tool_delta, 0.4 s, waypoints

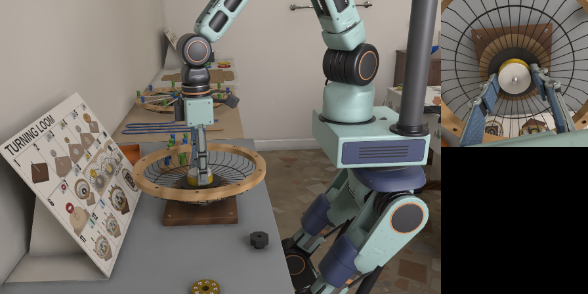R -61 389 924, 0 100 0, 20 0 -98, 58. Base. Camera 487, -1 34 94, 100 3 0

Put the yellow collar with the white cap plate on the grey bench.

R500500491500500500490
